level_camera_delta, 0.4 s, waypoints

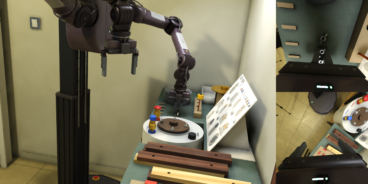R -53 272 1045, 0 100 -1, 88 1 48, 110. L 261 593 1487, 0 100 0, 98 0 -21, 15. Base. Camera 1430, 2 31 95, 100 -6 0

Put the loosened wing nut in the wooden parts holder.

R499500500 L500503500500500500485 B500500500
